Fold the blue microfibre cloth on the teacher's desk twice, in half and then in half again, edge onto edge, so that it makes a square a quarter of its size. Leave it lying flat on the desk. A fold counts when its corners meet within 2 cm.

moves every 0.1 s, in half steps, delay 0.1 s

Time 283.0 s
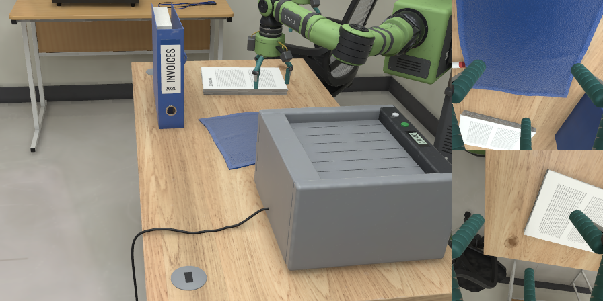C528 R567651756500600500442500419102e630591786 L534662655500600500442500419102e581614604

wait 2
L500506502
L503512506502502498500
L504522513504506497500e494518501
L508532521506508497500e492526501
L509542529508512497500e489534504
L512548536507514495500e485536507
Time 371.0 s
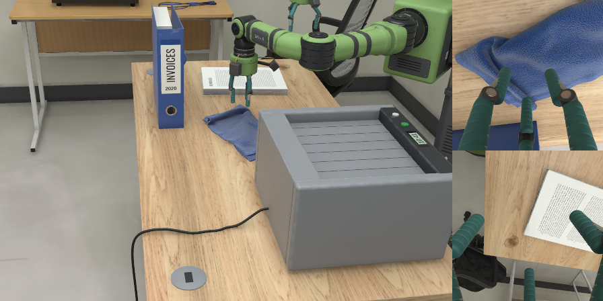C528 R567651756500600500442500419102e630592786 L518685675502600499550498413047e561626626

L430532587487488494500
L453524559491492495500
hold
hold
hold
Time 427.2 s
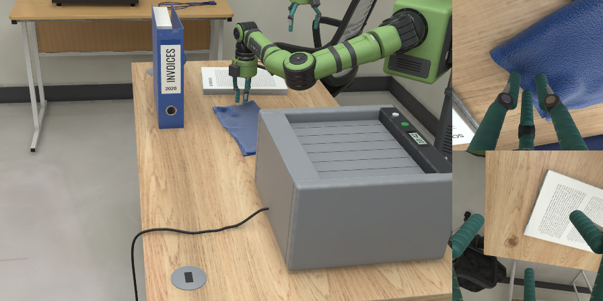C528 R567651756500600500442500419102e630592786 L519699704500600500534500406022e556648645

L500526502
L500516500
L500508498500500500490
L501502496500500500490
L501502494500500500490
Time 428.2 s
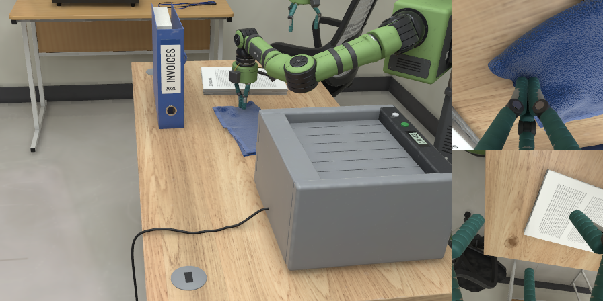C528 R567651756500600500442500419102e630592786 L520702704500600500534500406002e557650644

hold
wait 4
L502492502
L504484501
L509474505
L511472506
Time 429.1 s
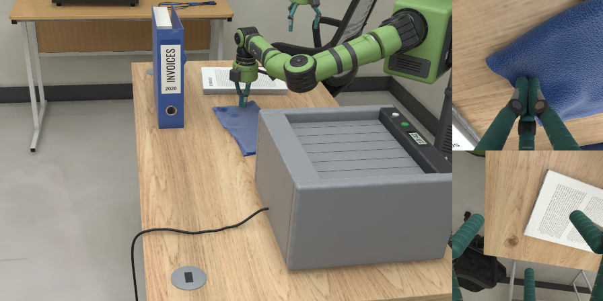C528 R567651756500600500442500419102e630592786 L520702704500600500534500406002e557650644

hold
hold
hold
hold
L475488494500500500515
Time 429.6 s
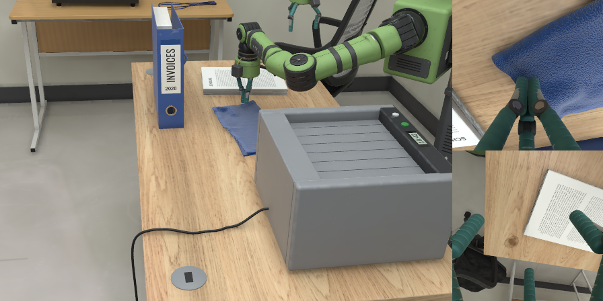C528 R567651756500600500442500419102e630592786 L522698704500600500534500406002e556649644

L449480489500500500523
L424480483
L420492482500500500504
L430510482
L447526485
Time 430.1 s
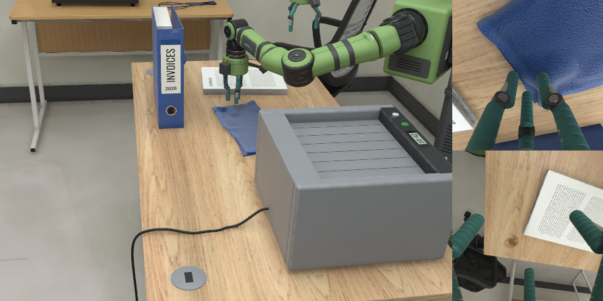C528 R567651756500600500442500419102e630592786 L510695702500600500534500406027e555647648

L470538489
L486540492
L497532494
L501518494500500500491
L501506494
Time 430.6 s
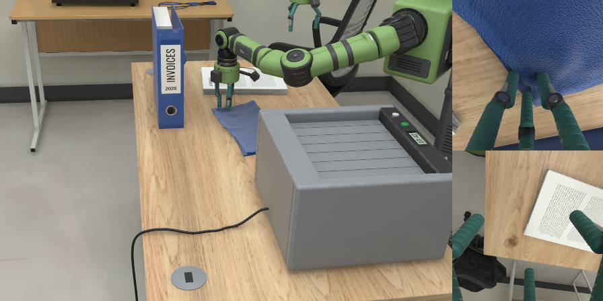C528 R567651756500600500442500419102e630592786 L505702700500600500534500406027e555648651

L503500493500500500490
L503500493500500500491
L503502493500500500492
L501500496500500500495
hold
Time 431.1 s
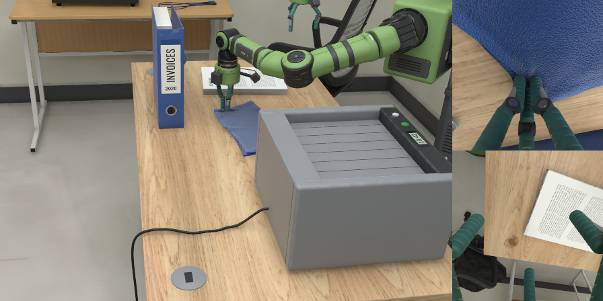C528 R567651756500600500442500419102e630592786 L506702699500600500534500406008e555648649

L500500498
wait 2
L500500500
L502492502
L507482503
L513478506
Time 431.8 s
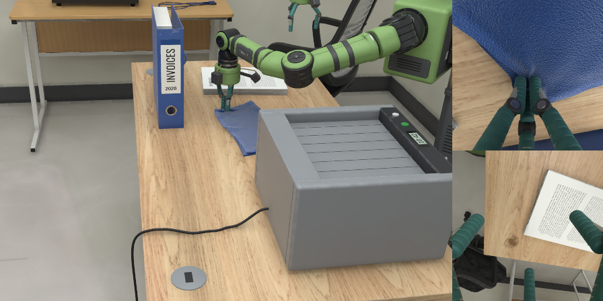C528 R567651756500600500442500419102e630592786 L506702698500600500534500406006e555648649

L517480507
L516486507
hold
hold
hold
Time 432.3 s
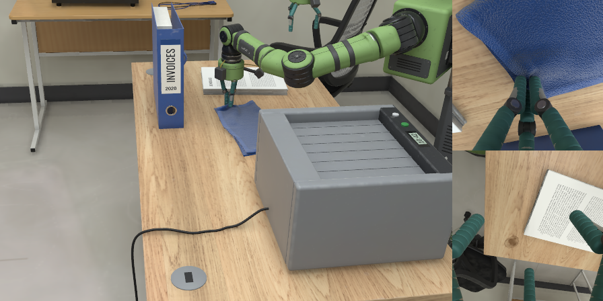C528 R567651756500600500442500419102e630592786 L508699700500600500534500406006e555648648

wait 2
L500502500
L500502502500500500523
L500496502
L500484502500500500535
L501468506498500500500
L504458511494500499526
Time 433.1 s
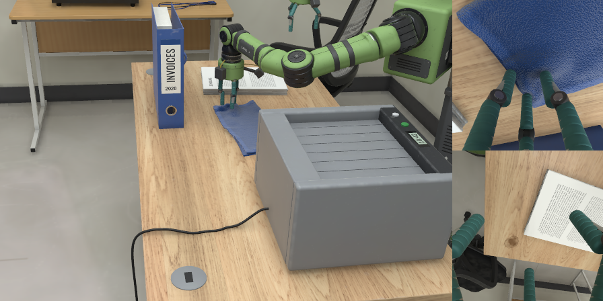C528 R567651756500600500442500419102e630592786 L509698700500600500534500406043e555648648

L508458521485500495500
L511466527478500492500
L508478523480500491500
L504488513
hold
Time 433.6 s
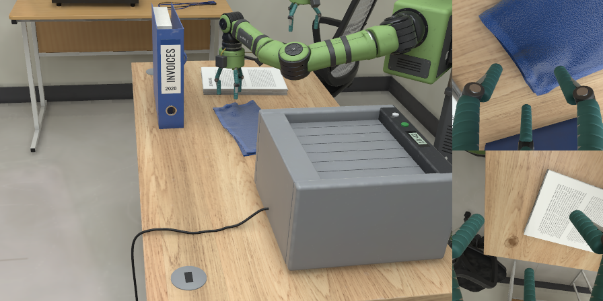C528 R567651756500600500442500419102e630592786 L510691704504599490534490407069e553644656

hold
hold
hold
L508490466509508505488e506492440
L516480430517518505478
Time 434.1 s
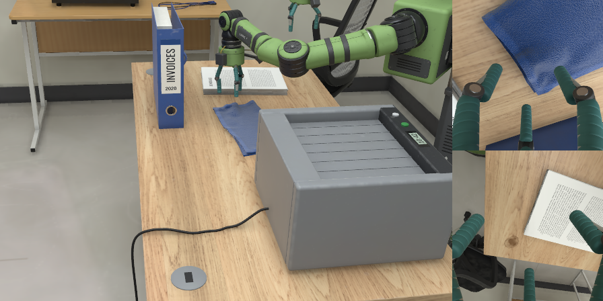C528 R567651756500600500442500419102e630592786 L510690704505599488534487407069e552644658

L523476388521530506500
L528480369519542505489
L530488357513552502500
L530496348506560499493
L529502343502564498500
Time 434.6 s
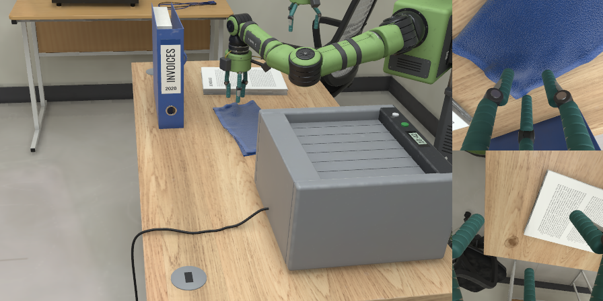C528 R567651755500600500442500419102e630592786 L514687685500600499514499401040e559641632

L529504341500564500495
L529508341500562500500
L528514345498558500500
L525526353498544498500
L523540366498532498500
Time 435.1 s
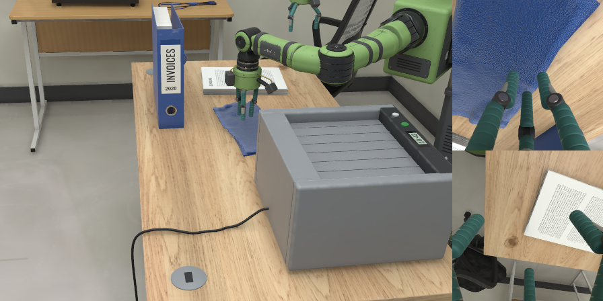C528 R567651756500600500442500419102e630592786 L520688653500600500471500404027e574628609

L517552391
L514558418500508500497
L508560452
L504554475
L503538493
